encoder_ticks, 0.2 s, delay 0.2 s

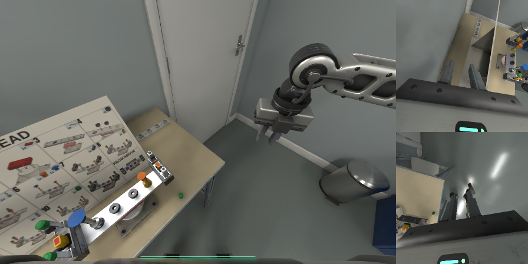R joints 88 56 -85 124 -89 94 83, 361 -200 1051, 0 0 -100, -26 -96 0, 24. L joints 112 109 -90 72 -59 93 -69, 298 606 1147, 55 -45 -70, -63 -78 0, 34. Torso joints 490. Base. Head 0 49. Camera 118 0 1360, 66 0 -75, 0 -100 0
3054,2686,1085,3455,1040,3116,2990,24,3319,3285,1019,2868,1374,3110,1260,34,490,0,0,2048,2048,2603

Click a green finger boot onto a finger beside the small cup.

3054,2687,1085,3455,1040,3116,2991,24,3289,3232,827,2758,1465,2971,1114,34,490,0,0,2048,2048,2602
